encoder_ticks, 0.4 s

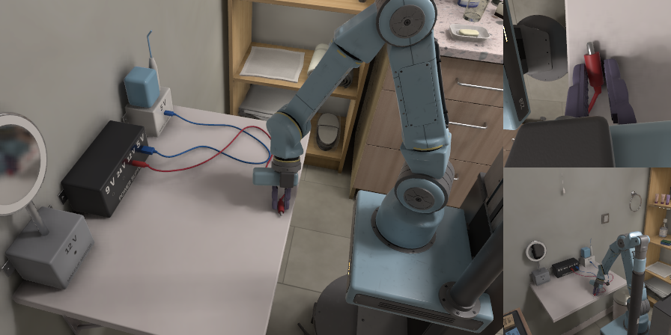R joints 15 17 19 137 24 42 -139, 372 93 15, -10 42 -90, 98 22 0, 17. Torso joints 484. Camera 317 729 770, 15 -69 -71, -97 -24 2
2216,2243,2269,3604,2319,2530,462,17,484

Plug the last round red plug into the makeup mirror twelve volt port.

2217,2243,2269,3604,2319,2530,462,0,484
